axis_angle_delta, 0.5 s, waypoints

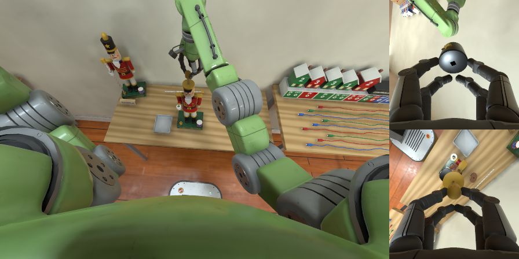R 584 60 423, 2 2 -100, 73 69 3, 20, tips 18 -17 147, 18 18 146, -18 7 143, -18 -6 143. L 433 235 830, 74 -61 -30, 58 79 -20, 51, tips 18 32 147, 18 -36 147, -18 -11 142, -18 11 142. Base. Camera 95 7 881, 43 3 -90, 8 -100 0

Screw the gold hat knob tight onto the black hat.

right position: -1.1 -0.5 0.0; rotation: 0.00 0.00 -1.00 37.1; gripper: 0.4; thumb: 0.0 1.0 -0.4; index: 0.0 -1.5 -0.5; middle: 0.0 -0.3 -0.1; ring: 0.0 0.3 -0.1
left position: 0.0 0.0 0.0; rotation: -0.37 0.58 -0.73 0.4; gripper: 3.8; thumb: 0.0 -1.4 -0.3; index: 0.0 2.0 -0.3; middle: 0.0 0.1 0.0; ring: 0.0 0.0 0.0
base: 0.1 0.1 0.0
